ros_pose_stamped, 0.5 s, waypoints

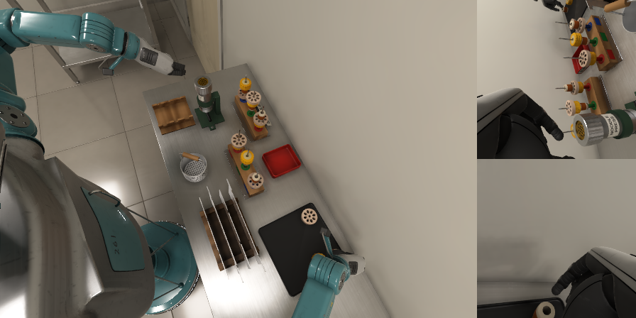R 629 -362 60, 22 22 -95, 71 -70 0, 25, tips 15 19 124, 16 75 125, 6 43 74. L 474 349 272, 58 32 -74, -50 87 -1, 14, tips 15 -26 125, 16 -67 126, 6 -44 74. Base. Camera 318 -204 822, 26 32 -91, 84 -53 5
right_pose: {position: {x: 0.6294, y: -0.3619, z: 0.0599}, orientation: {x: -0.911, y: -0.382, z: -0.146, w: 0.060}}
right_gripper: {position: 0.0247}
right_thumb: {thumb_x: 0.0150, thumb_y: 0.0192, thumb_z: 0.1244}
right_index: {index_x: 0.0156, index_y: 0.0747, index_z: 0.1251}
right_middle: {middle_x: 0.0064, middle_y: 0.0431, middle_z: 0.0738}
left_pose: {position: {x: 0.4743, y: 0.3494, z: 0.2716}, orientation: {x: -0.243, y: 0.902, z: 0.085, w: 0.347}}
left_gripper: {position: 0.0141}
left_thumb: {thumb_x: 0.0154, thumb_y: -0.0263, thumb_z: 0.1247}
left_index: {index_x: 0.0158, index_y: -0.0672, index_z: 0.1257}
left_middle: {middle_x: 0.0064, middle_y: -0.0435, middle_z: 0.0740}
base: {forward: 0.0000, left: 0.0000, turn_left: 0.000}

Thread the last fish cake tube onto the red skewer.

right_pose: {position: {x: 0.6338, y: -0.3658, z: 0.0309}, orientation: {x: -0.910, y: -0.382, z: -0.146, w: 0.059}}
right_gripper: {position: 0.0250}
right_thumb: {thumb_x: 0.0151, thumb_y: 0.0193, thumb_z: 0.1244}
right_index: {index_x: 0.0156, index_y: 0.0745, index_z: 0.1260}
right_middle: {middle_x: 0.0065, middle_y: 0.0431, middle_z: 0.0737}
left_pose: {position: {x: 0.4743, y: 0.3494, z: 0.2716}, orientation: {x: -0.240, y: 0.902, z: 0.093, w: 0.347}}
left_gripper: {position: 0.0144}
left_thumb: {thumb_x: 0.0155, thumb_y: -0.0261, thumb_z: 0.1247}
left_index: {index_x: 0.0156, index_y: -0.0669, index_z: 0.1256}
left_middle: {middle_x: 0.0063, middle_y: -0.0438, middle_z: 0.0734}
base: {forward: -0.0002, left: 0.0002, turn_left: 0.000}
